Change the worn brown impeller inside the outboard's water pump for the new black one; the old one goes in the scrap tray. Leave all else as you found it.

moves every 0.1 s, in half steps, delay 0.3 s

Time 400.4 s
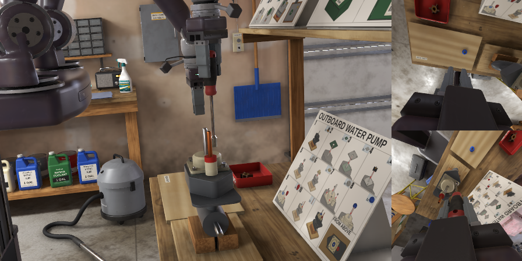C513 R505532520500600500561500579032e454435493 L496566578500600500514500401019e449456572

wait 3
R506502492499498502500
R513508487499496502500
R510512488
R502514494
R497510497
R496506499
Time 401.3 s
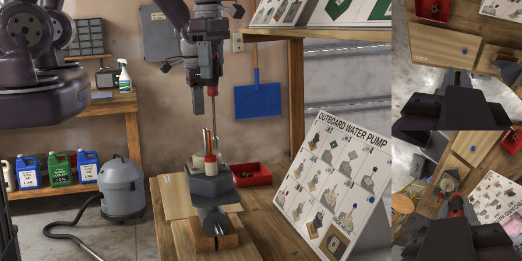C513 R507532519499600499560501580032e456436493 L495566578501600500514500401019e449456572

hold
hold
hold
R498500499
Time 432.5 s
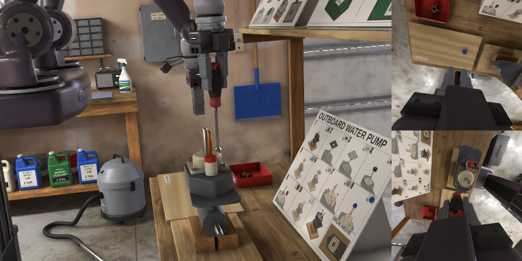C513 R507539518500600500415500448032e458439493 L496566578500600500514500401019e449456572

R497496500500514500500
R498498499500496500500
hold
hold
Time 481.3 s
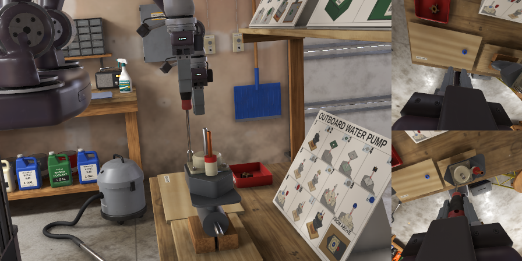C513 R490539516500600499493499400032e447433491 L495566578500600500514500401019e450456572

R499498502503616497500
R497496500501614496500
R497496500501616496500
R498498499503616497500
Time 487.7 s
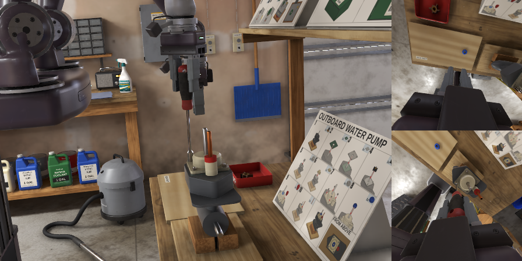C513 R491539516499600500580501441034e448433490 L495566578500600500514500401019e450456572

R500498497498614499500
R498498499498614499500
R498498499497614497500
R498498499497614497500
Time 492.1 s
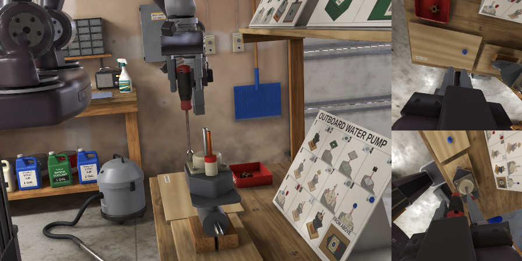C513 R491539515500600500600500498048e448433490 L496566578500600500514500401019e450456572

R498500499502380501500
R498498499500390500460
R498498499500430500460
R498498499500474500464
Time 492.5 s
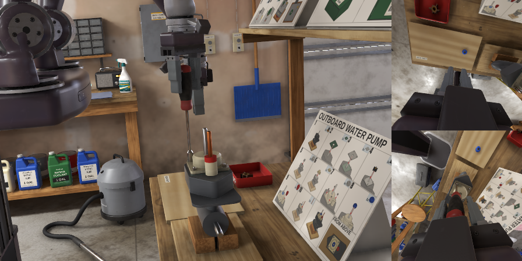C513 R491539515500600500565500576048e448433490 L495566578500600500514500401019e450456572

hold
R496498499500508500500
R496498499500550500500
R497498497500594500500
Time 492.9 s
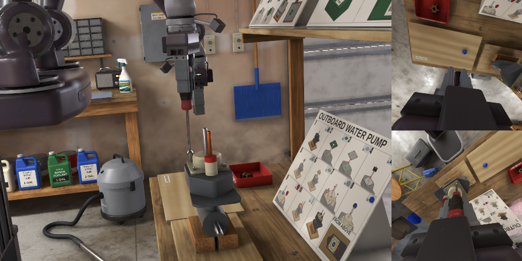C513 R491539515500600500527501596030e448433490 L496566578500600500514500401019e450456572

R498498499500614500500
R497498500498618499500
R497498500498618499500
R498498499501618498500
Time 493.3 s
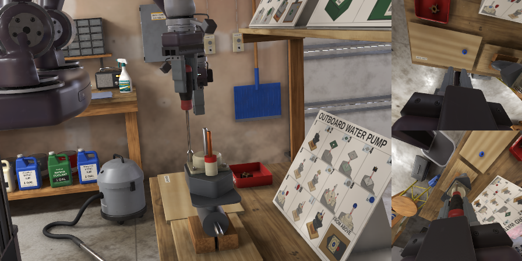C513 R491539515500600500567500574030e448433490 L496566578500600500514500401019e450456572

R498498499501622498500
R498498499500622497500
R499498502500618497500
R500498500500620497500
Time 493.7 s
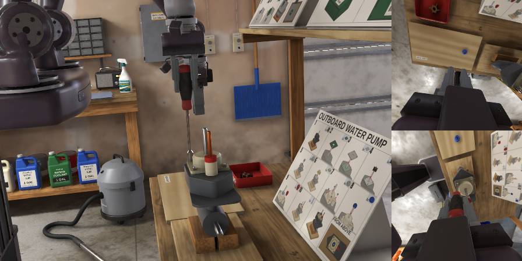C513 R491539515499600500600501496030e448433490 L495566578500600500514500401019e450456572

R500498500500620497500
R501498498500620497500
R500498497500622497500
R500498497500620497500
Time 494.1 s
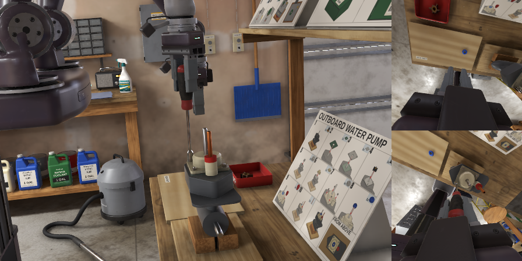C513 R490539516499600500561500421030e448433490 L495566578500600500514500401019e450456572

R498498499498620496500
R498498499498622496500
R498498499498618496500
R500498497500618497500
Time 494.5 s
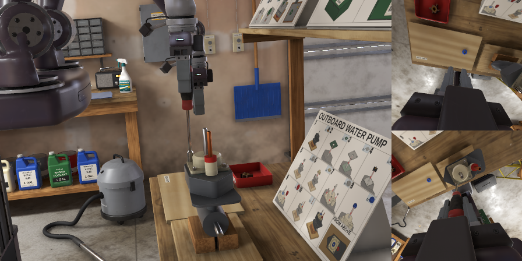C513 R491539516499600501478500402030e448433490 L495566578500600500514500401019e450456572

R500498497500620497500
R498498499498622499500
R498498499497620497500
R497498497497618497500
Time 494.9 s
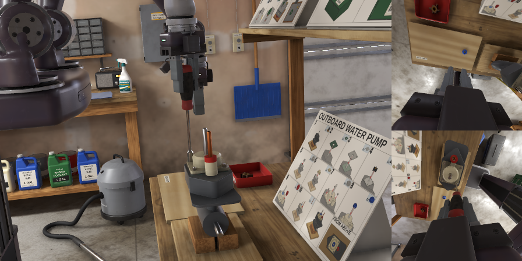C513 R491539516500600501411500454030e448433490 L495566578500600500514500401019e450456572

R497498497500620497500
R497498497500614497500
R498498499498572499500
R498498499
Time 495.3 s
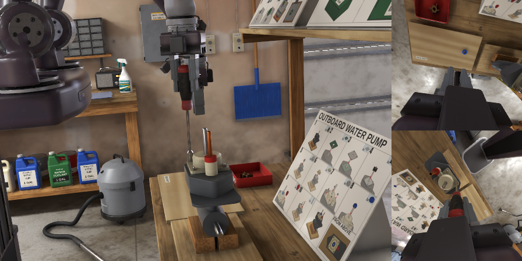C513 R491539516500600500408500539030e448433490 L496566578500600500514500401019e450456572

hold
hold
R497498497500500500518
hold
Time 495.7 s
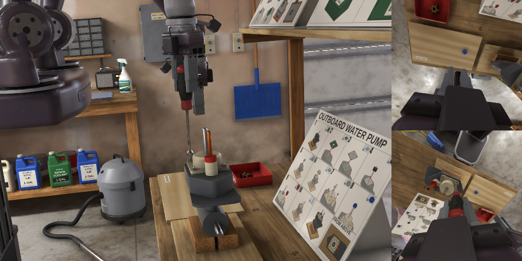C513 R491539516500600500433500574030e448433490 L496566578500600500514500401019e450456572

hold
R498498499
R498498499500492500500
R498498499500454500500
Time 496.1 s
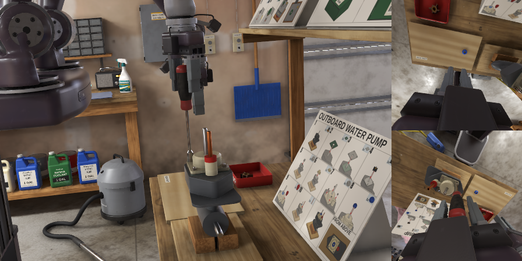C513 R491539515500600500433500574048e447433490 L495566578500600500514500401019e450456572

R497498500501412498500
R497498500501390498500
R497500497500388500500
R497500497502386501500
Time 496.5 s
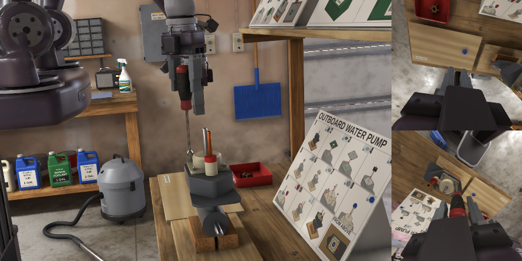C513 R491538515500600500418500557048e448433490 L496566578500600500514500401019e450456572

R498498499502386501500
R498498499500384500500
R498498499500386500500
R497498500500388503500
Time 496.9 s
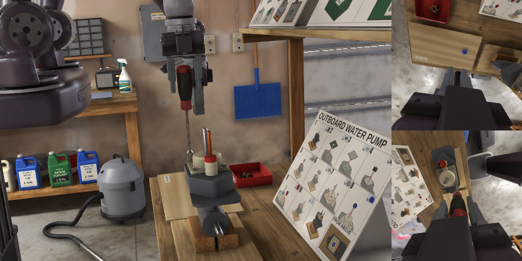C513 R491539515500600501402501478048e447433490 L495566578500600500514500401019e450456572

R497498500500386503500
R497500497500386500500
R497500497500386500500
R497498497502386501500
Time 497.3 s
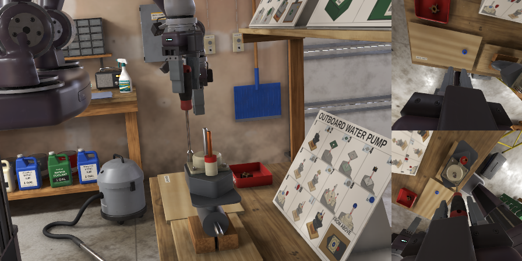C513 R491538516500600500450500413048e447433490 L495566578500600500514500401019e450456572

R497498500502386501500
R498498499500386500500
R498498499500386500500
R498498499500386500500
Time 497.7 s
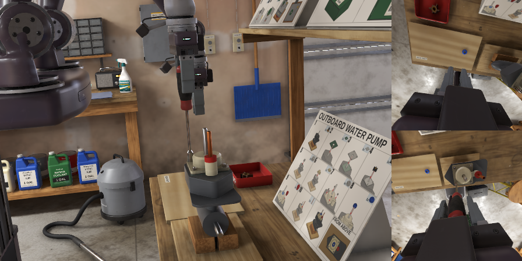C513 R491539515500600501531501405048e447433490 L495566578500600500514500401019e450456572

R497498500500386500500
R496498499502386501500
R497500497502386501500
R498500499500388500500
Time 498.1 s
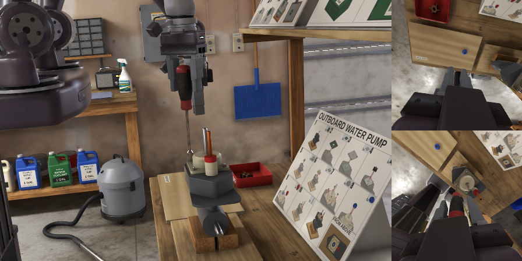C513 R491538515500600500591500459048e447433490 L496566578500600500514500401019e450456572

R498498499500386500500
R498498499500386500500
R498498499500386500500
R497498497500388500500
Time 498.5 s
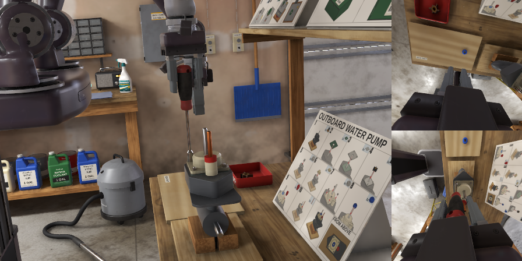C513 R491539516500600500592500540048e448433490 L495566578500600500514500401019e450456572

R497498497502386501500
R498498499502386501500
R498498499502394501460
R497500500500434500460
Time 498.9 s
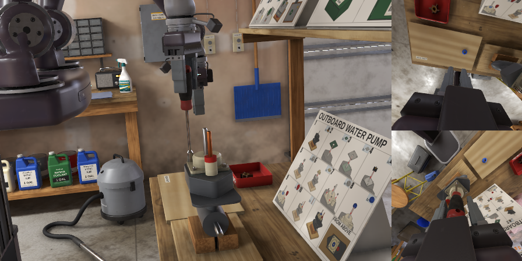C513 R491538515500600499531501595048e447433490 L496566578500600500514500401019e450456572

R497500500500476500460
R498500499501496498490
R497500497501508498490
R498500499500548500490
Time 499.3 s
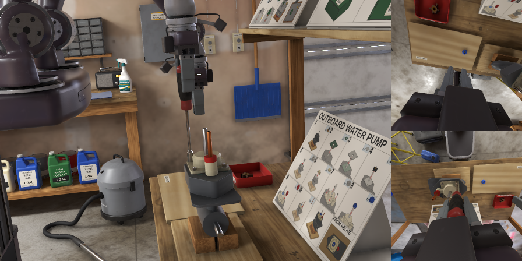C513 R491538516500600499471501596033e448433490 L495566578500600500514500401019e450456572

R498500499500590500500
R498500499498610499500
R497500500498614499500
R497500500500614497500
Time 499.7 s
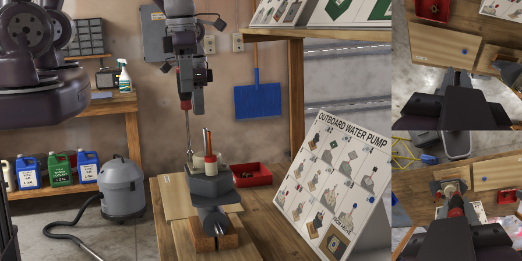C513 R491538515500600500493500600033e448433490 L495566578500600500514500401019e450456572

R498500499500612497500
R498500499500614497500
R500500500501614498500
R500500500498612499500
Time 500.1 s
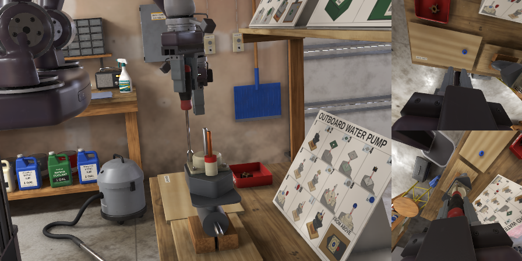C513 R490538515500600499569501573033e448433490 L495566578500600500514500401019e450456572

R500500500500614497500
R498500499500614497500
R498500499500614497500
R498500499500614497500
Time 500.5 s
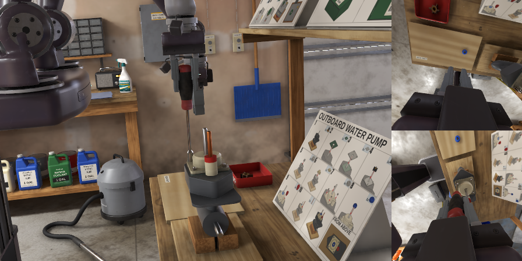C513 R491538516499600500600501498033e448433490 L495566578500600500514500401019e450456572

R498500499500614497500
R500500497500612497500
R500500497498614499500
R498500499498614499500
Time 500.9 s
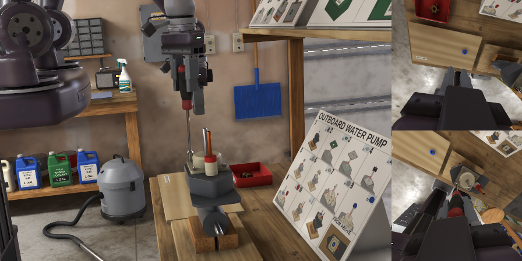C513 R490538516499600500565501424033e448433490 L495566578500600500514500401019e450456572

R498500499498612499500
R498500499500612497500
R497500497500614497500
R498500499498616499500
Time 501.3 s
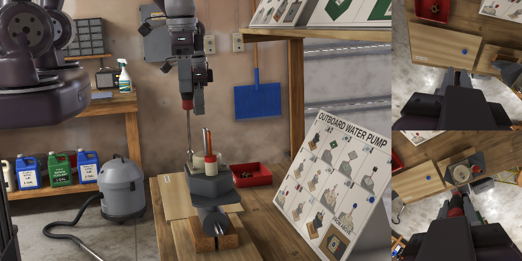C513 R491538516499600500488500401033e448433490 L496566578500600500514500401019e450456572

R498500499498614499500
R498500499498612499500
R497500497498612499500
R497500497500614497500
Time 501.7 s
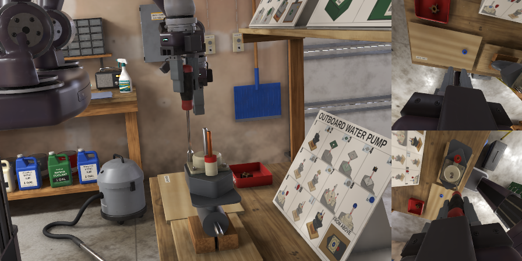C513 R491538516500600500418500442033e448433490 L495566578500600500514500401019e450456572

R497500497498614499500
R498500499498614499500
R498500499498606499500
R498500499498566499500
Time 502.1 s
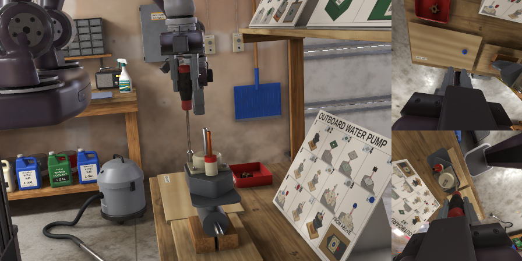C513 R491538515500600500402500521033e447433490 L495566578500600500514500401019e450456572

R498500499498524499500
hold
R497500497500500500500
hold
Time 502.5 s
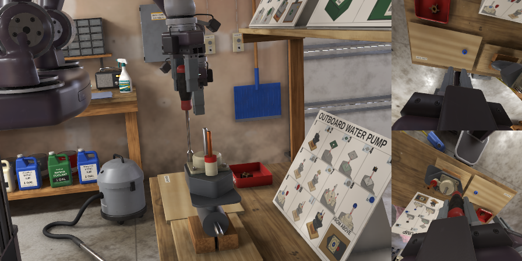C513 R491538516500600500432500573033e447433490 L495566578500600500514500401019e450456572

hold
R498500499500500500515
hold
hold
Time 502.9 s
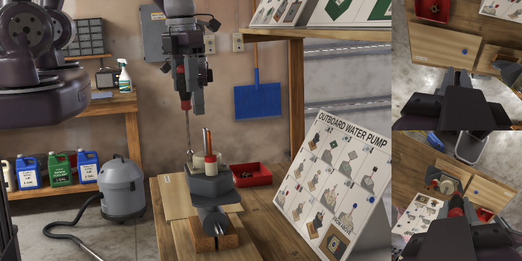C513 R491538516500600500432500574033e447433490 L495566578500600500514500401019e450456572

hold
R497498497500492500500
R497498497500452500500
R498498499500408500500
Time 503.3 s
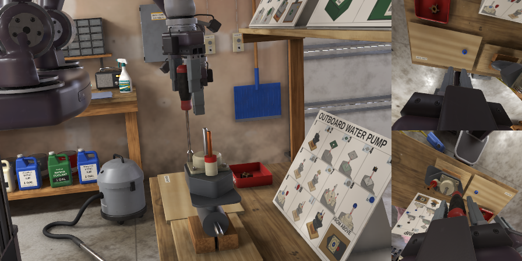C513 R491539516500600500432500574048e448433490 L496566578500600500514500401019e450456572

R497498500500386500500
R497498500502378501500
R498498499502380501500
R498498499502380501500
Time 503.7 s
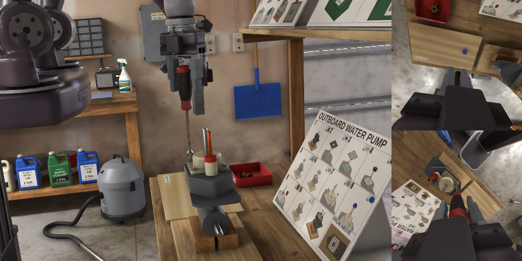C513 R491539515500600500407500537048e447433490 L495566578500600500514500401019e450456572

R497498497502382501500
R497498497502380501500
R498500499500380500500
R497500500500382500500
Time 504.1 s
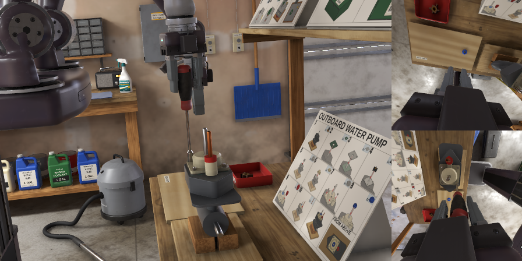C513 R491538516500600500412500452048e447433490 L496566578500600500514500401019e450456572

R497498500502382501500
R497498497502380501500
R497498497500380500500
R498498499500380500500
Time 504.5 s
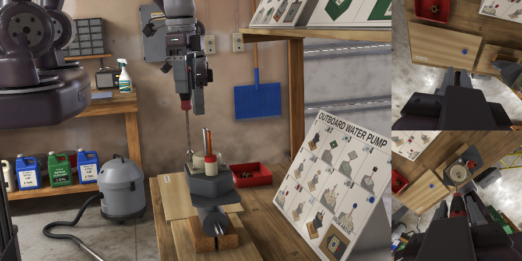C513 R491539516500600500480500402048e447433490 L495566578500600500514500401019e450456572

R497498500500380500500
R498500499500380500500
R497500497499382502500
R497498497499382502500
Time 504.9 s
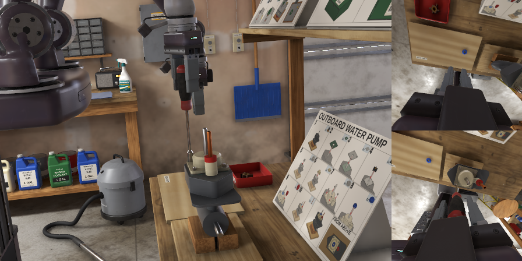C513 R491538515500600501563500422048e447433490 L495566578500600500514500401019e450456572

R497498500502380501500
R498498499502380501500
R498498499500380500500
R498498499500380500500
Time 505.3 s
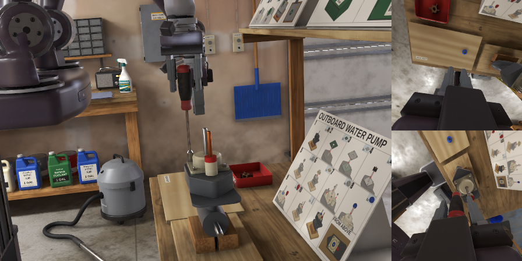C513 R491538515500600500600500498048e448433490 L496566578500600500514500401019e450456572

R498498499502378501500
R498498499502388501460
R498498499501430498460
R497500500501474498460
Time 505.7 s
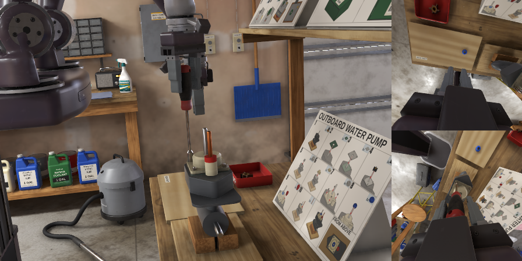C513 R491538515500600499565501576048e448433491 L495566578500600500514500401019e450456572

R496500499500496500490
R497500497500502500490
R497500497500502500490
hold
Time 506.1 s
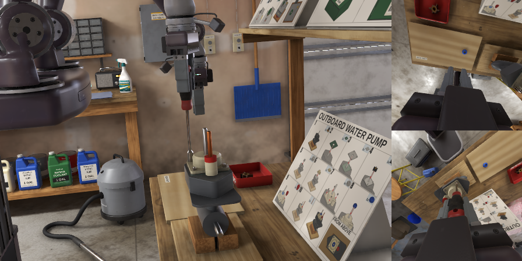C513 R491538515500600500527500596032e447433490 L495566578500600500514500401019e450456572

hold
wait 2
R498500499500550500500
R498500499500600500500
R497500500500620500500
